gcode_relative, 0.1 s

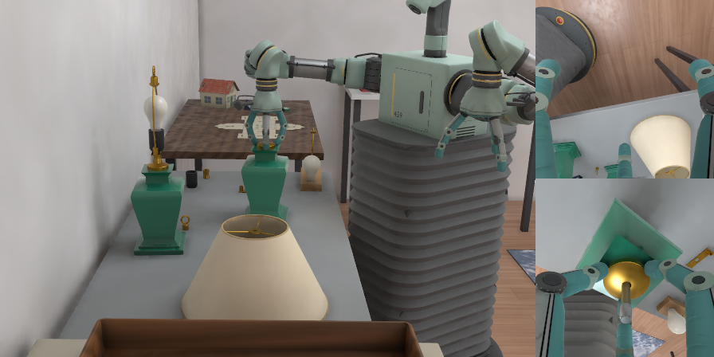R 466 -174 947, 0 1 -100, -51 -86 -1, 47, tips 0 -29 146, 29 16 146, -28 16 146. L 289 438 1037, 0 0 -100, 22 97 0, 142, tips 0 82 147, 71 -41 147, -71 -41 147. Base. Camera 1380 1426 1421, -47 -83 -30, -87 50 1

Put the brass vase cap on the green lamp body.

T1 G91 G1 X0.0 Y0.0 Z0.0 A0.0 B0.0 C0.0 S51.6
T1 M100 (thumb) 0.0 -7.4 1.5
T1 M100 (index) 7.5 3.6 1.2
T1 M100 (middle) -8.1 3.8 1.7
